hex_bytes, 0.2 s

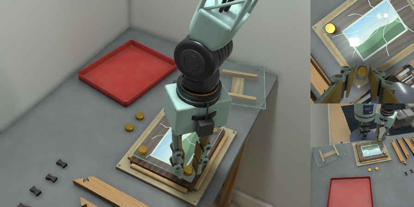R 98 732 575, 0 100 0, 96 0 29, 34. Camera 808, 2 68 74, 100 -2 0

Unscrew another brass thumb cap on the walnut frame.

8008008007FE7FFBDCCED
